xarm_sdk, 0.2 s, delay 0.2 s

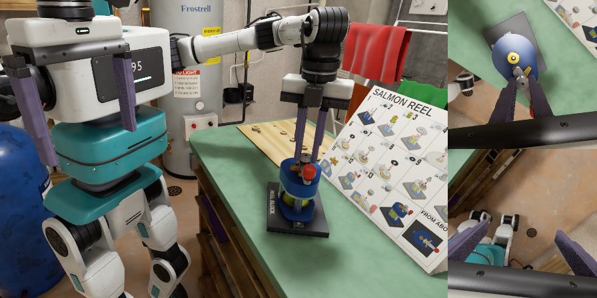R 297 -226 290, 0 0 -100, 0 -100 0, 128. L 535 107 182, 0 0 -100, 99 12 0, 23. Base. Camera 670 -462 476, -46 76 -45, 85 52 1
right.set_servo_cartesian([296.6, -225.8, 290.2, -180.0, -0.1, 0.0])
right.set_gripper_position(850)
left.set_servo_cartesian([534.9, 106.8, 182.3, 179.8, 0.0, 97.0])
left.set_gripper_position(155)
base.move(0.0, 0.0, 0.0)

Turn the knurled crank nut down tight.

right.set_servo_cartesian([296.8, -225.7, 290.2, -180.0, 0.0, 0.0])
left.set_servo_cartesian([534.9, 106.8, 182.3, 179.8, -0.1, 51.3])
left.set_gripper_position(2)
base.move(0.1, 0.0, 0.0)
